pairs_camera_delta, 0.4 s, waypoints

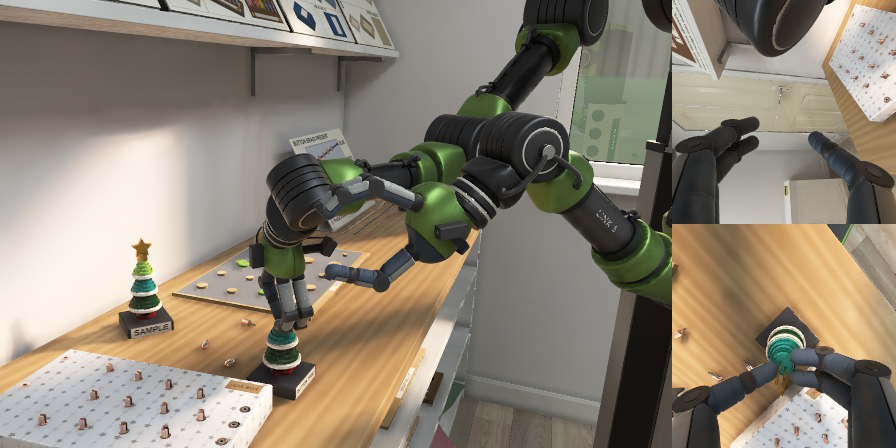R -80 148 836, -2 94 34, 49 31 -81, 12, tips 0 -15 129, 12 15 131, -12 14 131. L -1 17 595, -96 16 -22, 9 95 30, 53, tips 0 35 145, 12 -35 146, -12 -35 146. Base. Camera 1265, 4 -96 -26

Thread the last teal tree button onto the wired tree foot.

R: position x=+0 y=+3 z=+1 rotation rx=+0.0 ry=+0.0 rz=+0.1 grip=+2 thumb thumb_x=+0 thumb_y=-2 thumb_z=+0 index index_x=+0 index_y=+2 index_z=+0 middle middle_x=+0 middle_y=+2 middle_z=+0 | L: position x=+0 y=+0 z=+0 rotation rx=-0.1 ry=+0.0 rz=+0.0 grip=+1 thumb thumb_x=+0 thumb_y=+0 thumb_z=+0 index index_x=+0 index_y=+0 index_z=+0 middle middle_x=+0 middle_y=+0 middle_z=+0 | base forward=+0 left=+0 turn_left=+0.0
